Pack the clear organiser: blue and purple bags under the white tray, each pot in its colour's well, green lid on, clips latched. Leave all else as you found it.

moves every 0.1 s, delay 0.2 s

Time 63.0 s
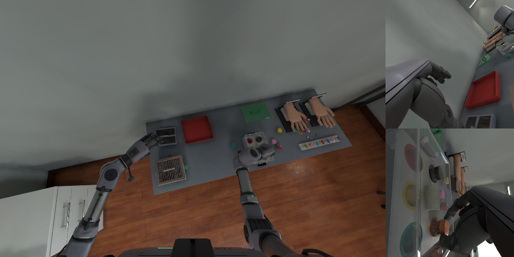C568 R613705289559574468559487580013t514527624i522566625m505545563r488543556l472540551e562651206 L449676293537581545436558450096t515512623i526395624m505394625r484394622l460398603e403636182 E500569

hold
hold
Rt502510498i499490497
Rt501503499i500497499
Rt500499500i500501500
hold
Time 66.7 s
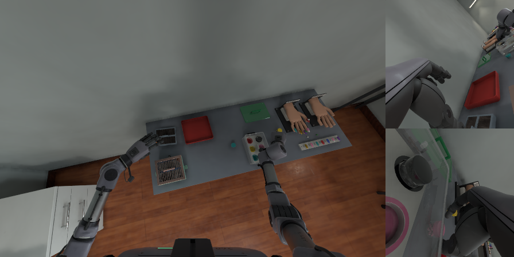C568 R637713314554584501515489598025t515518624i523574625m505543574r489540566l473538559e586646218 L449676293537581545436558450096t515512623i526395624m505394625r484394622l460398603e403636182 E500569

R500502500t500503500
Rt500503500i500496500
Ri500497500
Rt500503500i500496500
Rt500503500i500496500
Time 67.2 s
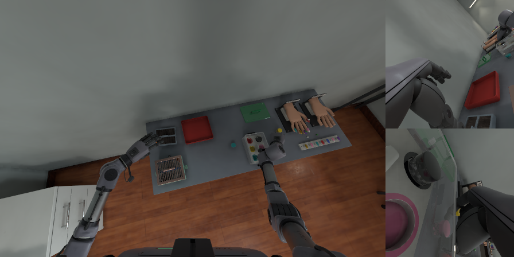C568 R637716314554584501515490598017t515523624i522568625m505543574r489540566l473538559e585645220 L449676293537581545436558450096t515512623i526395624m505394625r484394622l460398603e403636182 E500569

Rt500500501i500499500
Rt500504499i500496499m500500499
Rt501509498i500492497m500500497r500500497l500500498
Rt501514496i499488496
R500492500m500500497r500500497l500500497
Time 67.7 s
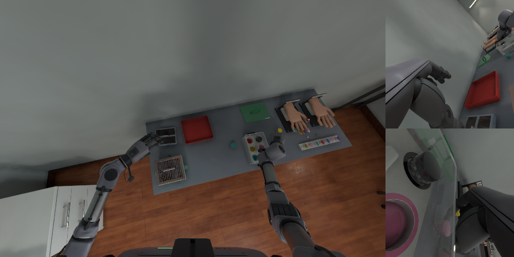C568 R637716314554584501515490598015t515525624i522566625m505543574r489540566l473538559e585645220 L449676293537581545436558450096t515512623i526395624m505394625r484394622l460398603e403636182 E500569

R500478500t502513497i499488497m500500497r500500497
R500466500m500500497r500500497l500500498
R499462498m500500497l500500498
R492461496500499499500i499487496m500500497r500501497l500500498
R482462492500497500500
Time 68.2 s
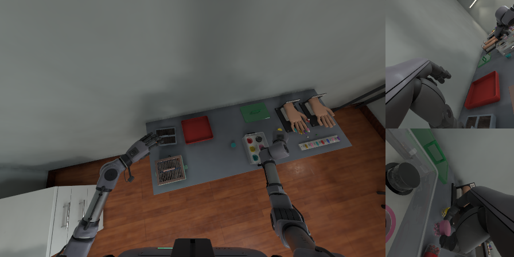C568 R637706314554584501515489598013t514526624i522565625m505544569r489540561l473538556e587645216 L449676293537581545436558450096t515512623i526395624m505394625r484394622l460398603e403636182 E500569

R470470486500495500500t503513497m500500497r500501497l500501498
R460483480500493500500
R454499478501492499500
R454514479501493500500m500501498r500501499l500501498
R465525484500494500500
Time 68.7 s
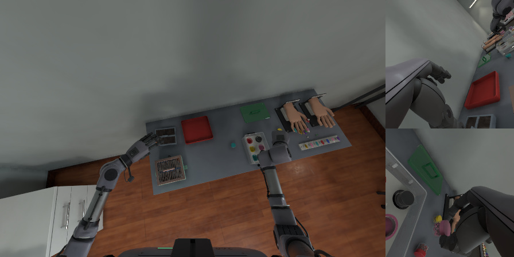C568 R623691308554584506506489599013t514526624i522565625m505544565r488541557l473539553e587645203 L449676293537581545436558450096t515512623i526395624m505394625r484394622l460398603e403636182 E500569

R481529491
R494523497
R499512500
hold
hold
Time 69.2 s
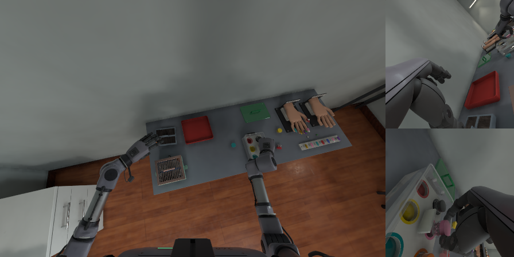C568 R611702302554583510500489599014t514526624i522565625m505545563r488542556l472539551e576648195 L449676293537581545436558450096t515512623i526395624m505394625r484394622l460398603e403636182 E500569

hold
R500504500
R500508500
R500510500
R499508500
R500505500
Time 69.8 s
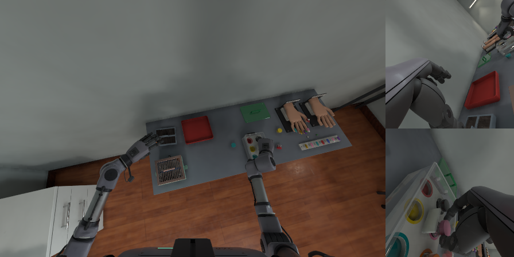C568 R611704302554584510500489599014t514526624i522565625m505545563r488542556l472539551e575648196 L449676293537581545436558450096t515512623i526395624m505394625r484394622l460398603e403636182 E500569

R500502500
Rt504513497r500501499l500501500
hold
Rt503510498i499490497
Rt500503499i500497499r500500501
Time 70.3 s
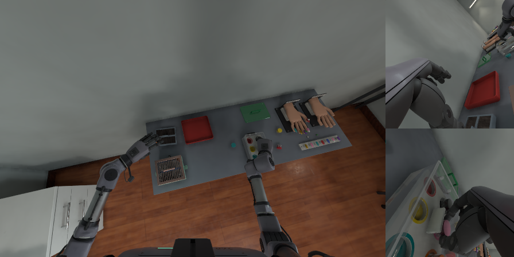C568 R611706302554584510500489599014t515526624i522565625m505545563r488543556l472540551e575648196 L449676293537581545436558450096t515512623i526395624m505394625r484394622l460398603e403636182 E500569

Rt499500500i500501500r500499501l500499500
Rt499500500
Rt499499500i500501500
hold
R500499500
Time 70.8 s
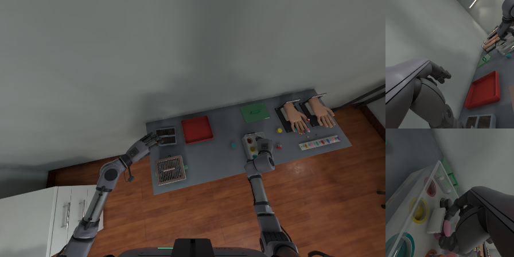C568 R611706302554584510500489599016t514524624i522567625m505545563r488542556l472539551e575648196 L449676293537581545436558450096t515512623i526395624m505394625r484394622l460398603e403636182 E500569

hold
hold
hold
R494487499501497502500
R488475497502493504500
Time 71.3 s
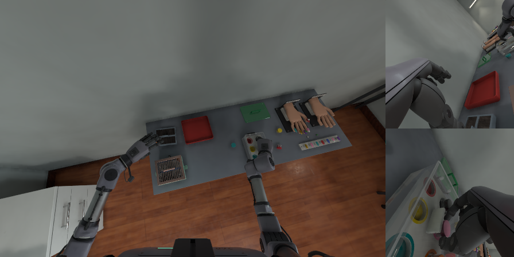C568 R611706302554584510500489599017t514524624i522567625m505545563r488542556l472539551e575648196 L449676293537581545436558450096t515512623i526395624m505394625r484394622l460398603e403636182 E500569

R479473495503489507500
R473480494504486508500
R470483494504484509500
R470484494504483510500
R470484494504483511500i500501500m500500501r500500501l500500501
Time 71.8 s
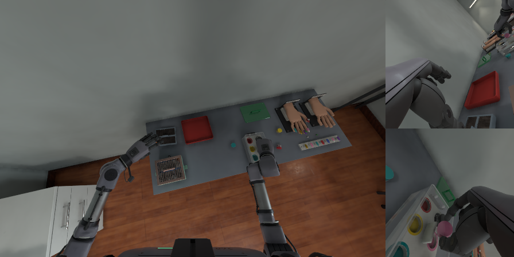C568 R601696301543588522484483597017t514524624i522567625m505545563r488542556l472539551e576647188 L449676293537581545436558450096t515512623i526395624m505394625r484394622l460398603e403636182 E500569

R470485494504483511500t501500500m500499505r500499505l500499504
R469485494504483510500i500502500m500498507r500498506l501498505
R470485494504484510500m500499507r500498506l500498505
R469485494504483511500m500500506r500499505l500499504
R469485495504483511500m500501504l500500503
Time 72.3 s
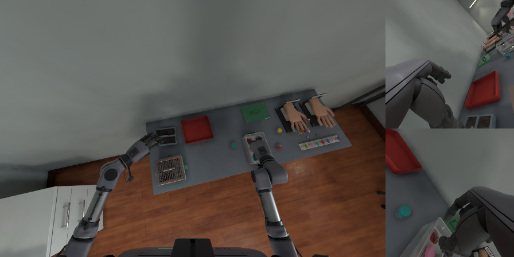C569 R585688298519591538461472587017t515524624i522568625m505543569r489540562l473538555e581643180 L449676293537581545436558450096t515512623i526395624m505394625r484394622l460398603e403636182 E500569

R470486495504483511500
R471486495504483511500r500500501
R470485495504483511500m500500501l500500501
R471485496504483510500
R469486496504483511500
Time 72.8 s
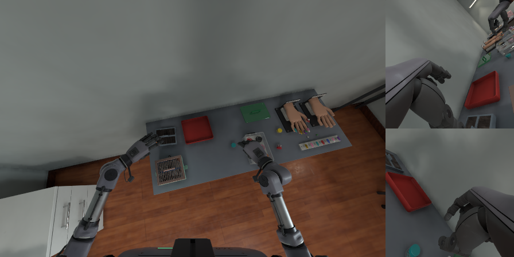C568 R568681296490588546444457571017t515524624i522569625m505544573r489540566l473537559e591638177 L449676293537581545436558450096t515512623i526395624m505394625r484394622l460398603e403636182 E500569

R471487496504483510500
R478495497503487508500
R484502498502491506500
R492505499501495504500
hold
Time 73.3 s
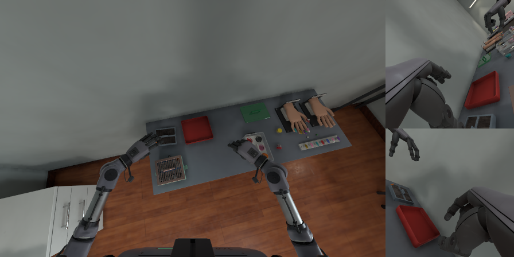C568 R553675293465582546435444551017t515524624i522569625m505544574r489540566l473537560e598636181 L449676293537581545436558450096t515512623i526395624m505394625r484394622l460398603e403636182 E500569

hold
hold
hold
hold
hold
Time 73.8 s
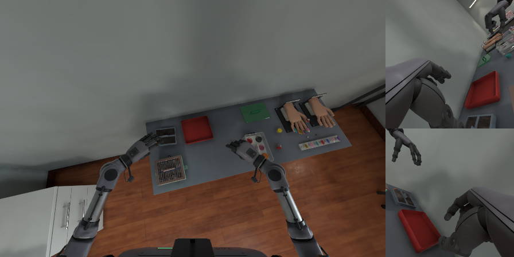C568 R552676293462581545435442549017t515524624i522569625m505544574r489540566l473537560e599636182 L449676293537581545436558450096t515512623i526395624m505394625r484394622l460398603e403636182 E500569

R501501500
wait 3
B500499500
B500496502
R500500499 B499491504
B499485506
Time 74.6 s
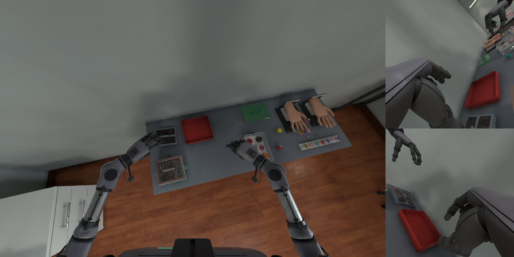C568 R552676293462581545435442549017t515524624i522569625m505544574r489540566l473537560e599636183 L449676293537581545436558450096t515512623i526395624m505394625r484394622l460398603e403636182 E500569

B499480508
B499476510
B499472512
B499467514
B498463515
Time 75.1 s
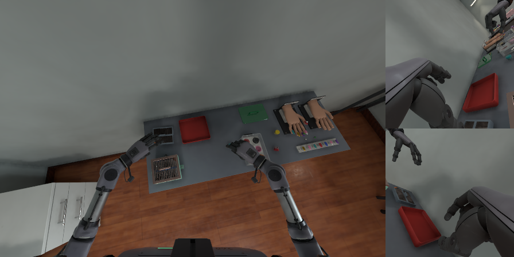C569 R551676290462581546436442550017t515524624i522569625m505544574r489540566l473537560e595635178 L447675291538581545435558451096t515512623i526395624m505394625r484394622l460398603e399636181 E500569

B498458517
R501500500 B498454519
B498450521
B498447522
B498444524
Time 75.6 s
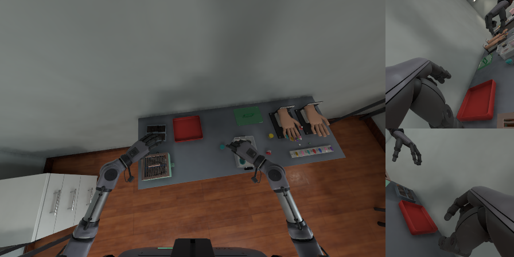C569 R552679297462581545435442549017t515524624i522569625m505544574r489540566l473537560e596638185 L448678297537581545436558450096t515512623i526395624m505394625r484394622l460398603e401639186 E500569

B498440526
B498435527
B498434527
B498431529
B498428531
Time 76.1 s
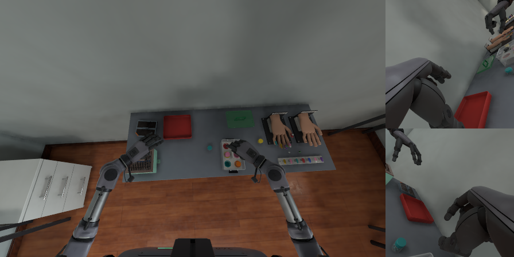C567 R553675296461581545434442548017t515524624i522569625m505544574r489540566l473537560e597635185 L449675295537581546436558449096t515512623i526395624m505394625r484394622l460398603e402635184 E500569

B498426531
B498425531
B498424532
B498422533
B498422533
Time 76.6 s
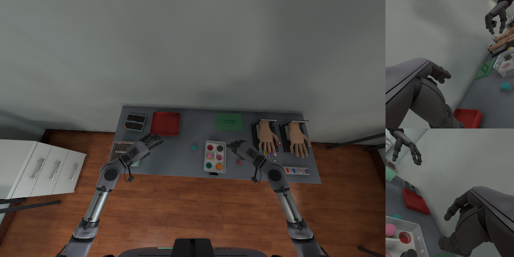C569 R555679291461581545435442549017t515524624i522569625m505544574r489540566l473537560e599639180 L452679291537581546436558449096t515512623i526395624m505394625r484394622l460398603e403639181 E500569

B498422532
B498421533
B498420533
B498422533
B498421533
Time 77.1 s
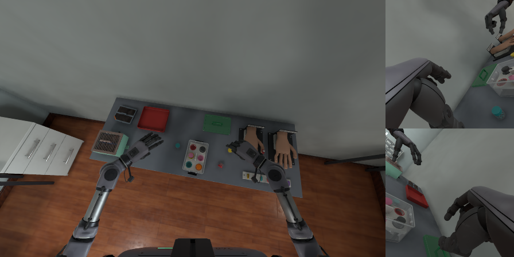C569 R555676292462581545435442549017t515524624i522569625m505544574r489540566l473537560e598636180 L452676291537581546436558450096t515512623i526395624m505394625r484394622l460398603e402636181 E500569

B498422533
B498423532
B498425532
B498426531
B498428530
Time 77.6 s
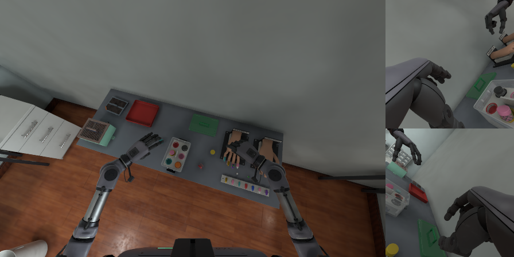C569 R554677290462581545435442549017t515524624i522569625m505544574r489540566l473537560e597637179 L451676290537581546436558450096t515512623i526395624m505394625r484394622l460398603e401637180 E500569

B498432528
B498434528
B498439526
B498441525
B498445523
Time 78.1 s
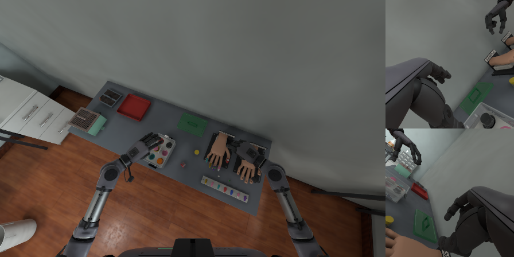C569 R552677290462581545435442549017t515524624i522569625m505544574r489540566l473537560e596637179 L449677289537581546436558450096t515512623i526395624m505394625r484394622l460398603e401637179 E500569

B498448522
B498452520
B498456518
B498460517
B499464515
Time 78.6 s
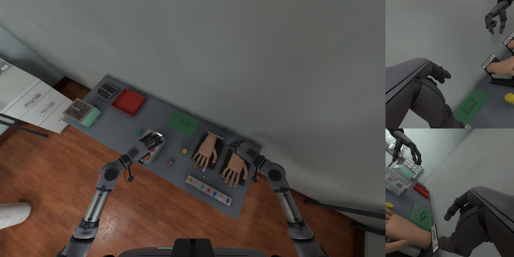C569 R553677292462581545435442549017t515524624i522569625m505544574r489540566l473537560e599637181 L449677292537581545436558450096t515512623i526395624m505394625r484394622l460398603e404637180 E500569

B499470513
B499474511
B499479509
B499483507
B499488505
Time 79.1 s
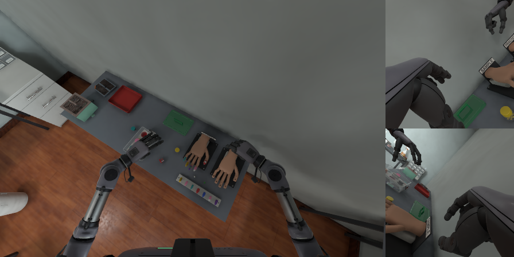C569 R552678291462581545435442549017t515524624i522569625m505544574r489540566l473537560e597637180 L448677291537581545436558450096t515512623i526395624m505394625r484394622l460398603e402638180 E500569

B499493503
hold
hold
hold
hold
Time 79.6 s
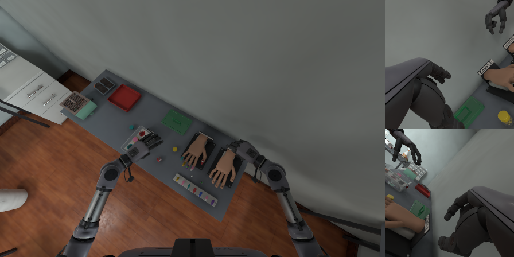C569 R550680290462581546436442550017t515524624i522569625m505544574r489540566l473537560e595640179 L447680292538581545435558451096t515512623i526395624m505394625r484394622l460398603e400641181 E500569

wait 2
Lm500513500r500505501
Lm500539491r502528499l503515506
Li500501500m500557468r505560477l510546501
Lm500547453r504559452l513562477
Lm500524459r502534451l509547453
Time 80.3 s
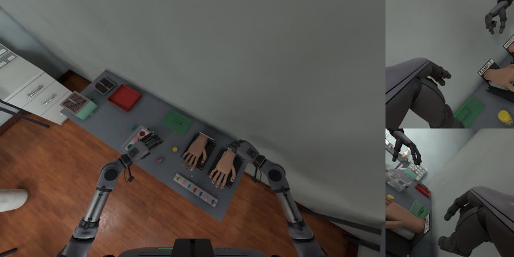C569 R550680290462581546436442550017t515524624i522569625m505544574r489540566l473537560e595640179 L447680292538581545435558451096t515512623i526395624m505401625r484397622l460398603e400641181 E500569

Lr500509467l503520459
hold
Lr500500494l500500494
L497502502500498502500t500498501i499507501l500499496
L490506505500495506500t500494501i499510501
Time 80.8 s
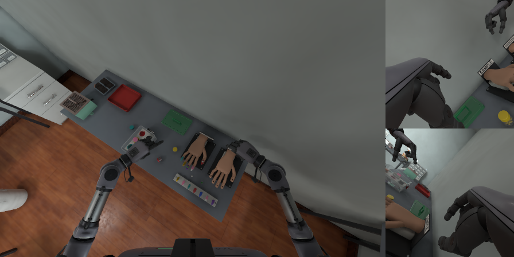C569 R550680290462581546436442550017t515524624i522569625m505544574r489540566l473537560e595640179 L447680292538581545435558451071t515512623i526396624m505457575r489460569l473463564e400641181 E500569

L483510509500491510500t500491501i499512501
L478512512500488513500t500489501i499511500
L476513513500487514500t500489501i499511500
L475514514500487515500i499511500
L475514514500487515500t500496498i499511500
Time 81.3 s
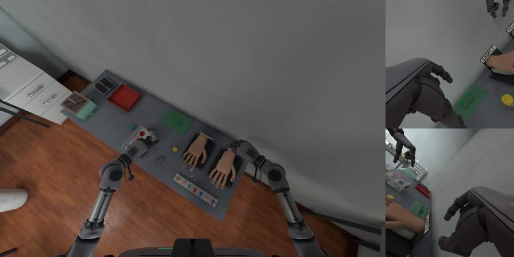C569 R550680290462581546436442550017t515524624i522569625m505544574r489540566l473537560e595640179 L441683294526584548434552445060t515506624i525407626m505457575r489460566l473462560e405643180 E500569

L474515514500486516500t500494499i500505500
L475515514500486516500t500491500i500505500
L475515514500486516500t500490500
L474515515500486516500t500498500i500504500
L475515515500486516500t500490499i499513498m500500498r500500498l500500498
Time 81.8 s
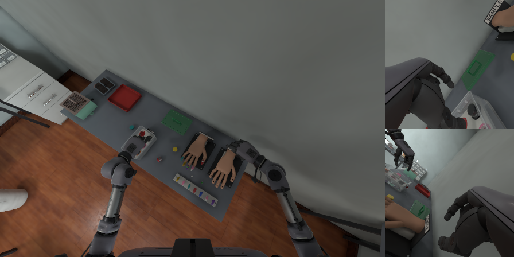C569 R550680290462581546436442550017t515524624i522569625m505544574r489540566l473537560e595640179 L426691302490586549438533429038t515492624i523422626m505457575r489460566l473462560e418649182 E500569

L474515515500486516500t500501500i500499500m500499500r500501500l500500499
L475515515500486516500t500498500i501497500r500500501
L477517514500487514500t500499500m500500501r500500501l500500501
L483518511501491511500t500498500
L490516507501495507500
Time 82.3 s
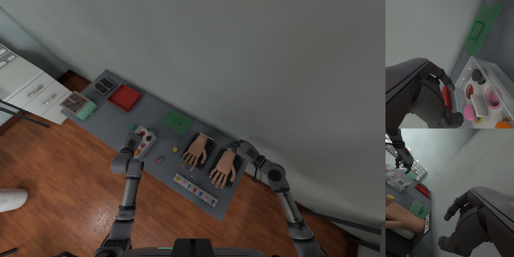C569 R550680290462581546436442550017t515524624i522569625m505544574r489540566l473537560e595640179 L413698309460580544449519416027t515485624i523429625m505456574r489460565l473462559e430653190 E500569

L495510503
L499503501500499501500
hold
hold
L500507500500501500500
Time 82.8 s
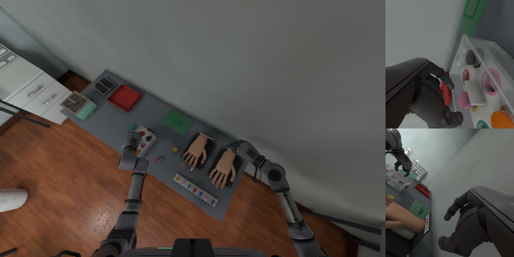C569 R550680290462581546436442550017t515524624i522569625m505544574r489540566l473537560e595640179 L406705312445574538456513411028t515483624i523424625m505456574r489460566l473462560e433654196 E500569

L500513500499502500500
L500514500
L500511500500501500500
L500506500
L500503500
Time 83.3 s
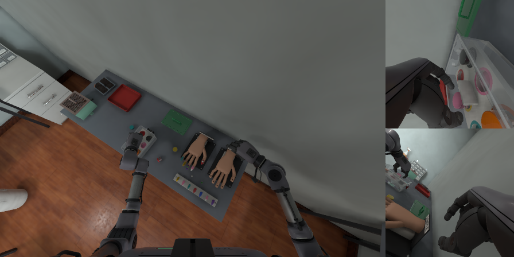C569 R550680290462581546436442550017t515524624i522569625m505544574r489540566l473537560e595640179 L406709312445574539455513412028t515483624i523424625m505456574r489460566l473462560e433655197 E500569

hold
hold
Lt500498500i500501500
Lt500495500i500504500
hold
Lt500495500i500504500
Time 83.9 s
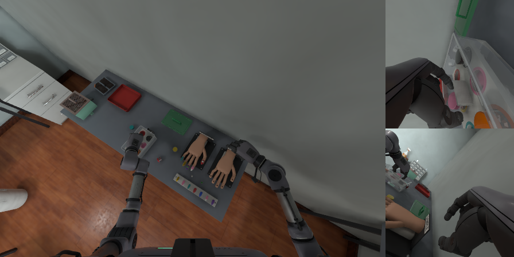C569 R550680290462581546436442550017t515524624i522569625m505544574r489540566l473537560e595640179 L406710313445574539455513412027t515483624i523425625m505456574r489460566l473462560e433655197 E500569

Lt500496500i500504500
Lt500496500i500504500
Lt500496500i500504500
Lt500496500i500504500
Lt500496500i500504500
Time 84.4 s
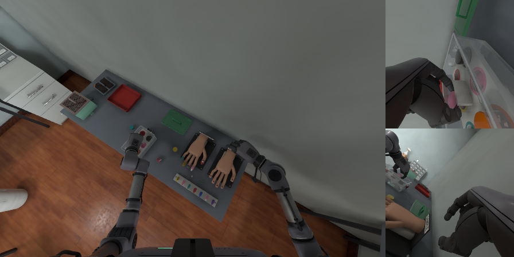C569 R550680290462581546436442550017t515524624i522569625m505544574r489540566l473537560e595640179 L406710313445574539455513412017t515476624i522431625m505456574r489460566l473462560e433655197 E500569

Lt500499500i500501500
Lt500494499i499505499m500500499r500500499l500500499
Lt501489497i499510497m500500497r500500497l500500497
Lt501485496i499513496
Lt502487496i499513496m500500497r500500497
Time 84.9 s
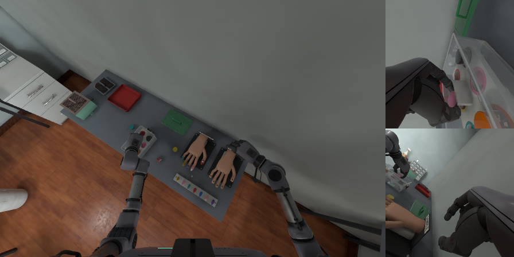C569 R550680290462581546436442550017t515524624i522569625m505544574r489540566l473537560e595640179 L406710313445574539455513412015t515475625i522433626m505456574r489460566l473462559e433655197 E500569

Lt502486497i499514496m500500497r500500497l500500498
Lm500500497l500500498
Lt503486497m500500497r500500497l500500498
L500498500m500500497r500499497l500500498
L499487500498499497500
